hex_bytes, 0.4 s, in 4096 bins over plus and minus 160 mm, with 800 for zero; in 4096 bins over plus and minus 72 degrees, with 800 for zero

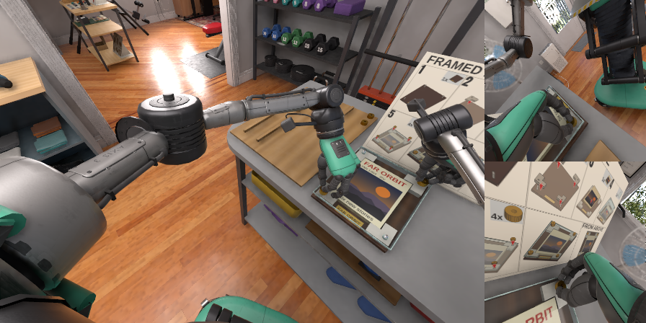R 476 445 313, 1 100 2, 100 -1 -6, 11, tips 16 33 125, 24 59 126, 7 59 125, -10 40 66, -21 39 60. L 203 442 296, 2 100 0, -37 1 93, 12, tips 15 -37 124, 23 -53 124, 8 -75 132, -10 -40 66, -22 -39 60. Base. Head 19 42. Camera 1296, -3 75 66, 100 4 0

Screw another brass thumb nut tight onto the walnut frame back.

7FF8047F6800800800B797F174A7F98008868038058B180880080080080080080080080582F800800800A9C80289880480D70C8087E98AD7A8800800800800800800800800800800800
